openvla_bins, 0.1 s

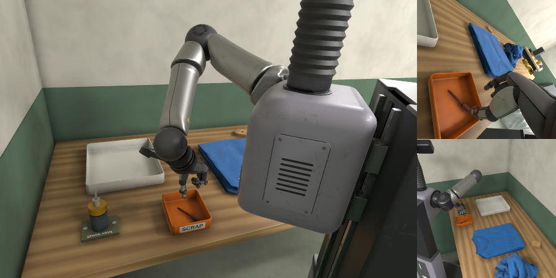R -45 135 709, -8 89 44, 61 -30 73, 28, tips 13 11 104, 13 68 105, 5 37 62, -8 34 55. Base. Camera 526, 7 -90 -43

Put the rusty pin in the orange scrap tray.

128 128 128 128 128 128 91 128 128 128 128 128 128 128 128 128 128 128 128 128 128 128
